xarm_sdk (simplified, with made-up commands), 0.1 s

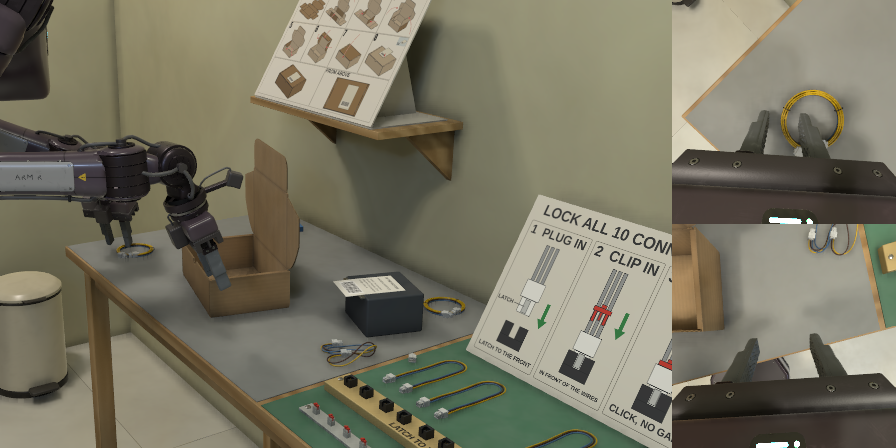R 353 -266 938, 35 0 -94, 0 -100 0, 60. L 298 299 829, 21 27 -94, 79 -61 0, 34. Base. Camera -36 -1549 1452, 41 86 -30, 91 -42 3
right.set_servo_cartesian([353.3, -266.3, 938.4, 179.9, -20.3, 0.3])
right.set_gripper_position(460)
left.set_servo_cartesian([298.4, 298.7, 828.8, 179.9, -20.1, 52.2])
left.set_gripper_position(266)
base.move(0.0, 0.0, 0.0)

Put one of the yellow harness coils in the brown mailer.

right.set_servo_cartesian([353.3, -266.2, 938.3, 179.9, -20.3, 0.3])
left.set_servo_cartesian([298.3, 299.1, 819.2, 179.8, -20.1, 52.2])
